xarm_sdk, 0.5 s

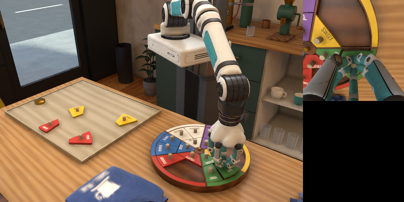R 305 678 56, 0 0 -100, 58 82 0, 7, tips 0 -12 146, 12 -4 147, 7 10 146, -6 9 147, -10 -3 146. Base. Camera 803 1179 637, -40 -79 -47, -88 47 -3
arm.set_servo_cartesian([304.7, 678.2, 56.5, -180.0, 0.2, 144.6])
arm.set_gripper_position(37)
arm.move_thumb(0.0, -12.0, 146.5)
arm.move_index(12.2, -3.6, 146.6)
arm.move_middle(6.9, 9.6, 146.4)
arm.move_ring(-6.1, 8.6, 146.7)
arm.move_little(-10.4, -3.1, 146.2)
base.move(0.0, 0.0, 0.0)

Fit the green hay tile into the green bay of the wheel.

arm.set_servo_cartesian([303.9, 674.5, 51.6, -184.3, -3.9, 144.0])
arm.set_gripper_position(0)
arm.move_thumb(0.0, 1.1, 139.0)
arm.move_index(-6.3, 2.1, 135.2)
arm.move_middle(-3.7, -5.8, 134.9)
arm.move_ring(4.8, -6.2, 135.5)
arm.move_little(6.8, 2.5, 135.0)
base.move(0.0, 0.1, 0.0)
